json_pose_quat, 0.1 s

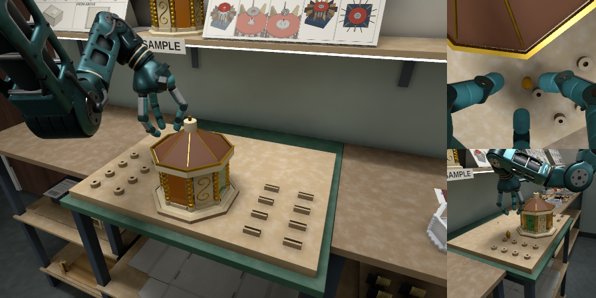R 483 -90 950, -7 -14 -99, 4 99 -14, 40, tips 0 -29 153, 24 14 153, -24 14 152. Base. Camera -156 -240 1242, 87 1 -49, 0 -100 -1
{"arm": {"position": [0.483, -0.090, 0.950], "rotation": [0.034, -0.024, -0.997, 0.069], "gripper": 0.040, "thumb": [0.000, -0.029, 0.153], "index": [0.024, 0.014, 0.153], "middle": [-0.024, 0.014, 0.152]}, "base": [0.000, 0.000, 0.000]}

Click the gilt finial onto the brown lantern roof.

{"arm": {"position": [0.505, -0.078, 0.909], "rotation": [0.045, -0.099, -0.993, 0.056], "gripper": 0.041, "index": [0.024, 0.014, 0.152]}}
